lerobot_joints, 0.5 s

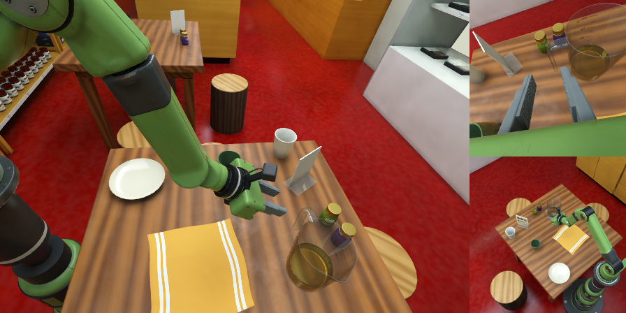R joints 6 54 105 -1 -39 -164, 589 -36 154, 80 2 -60, 1 -100 -2, 40. Camera 409 -307 593, 16 68 -71, 99 -15 8
{"j1.pos": 5.9, "j2.pos": 54.5, "j3.pos": 105.4, "j4.pos": -0.7, "j5.pos": -38.7, "j6.pos": -164.3, "grip.pos": 38}

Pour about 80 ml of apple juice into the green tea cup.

{"j1.pos": 5.7, "j2.pos": 62.0, "j3.pos": 95.7, "j4.pos": 1.1, "j5.pos": -38.3, "j6.pos": -167.4, "grip.pos": 32}
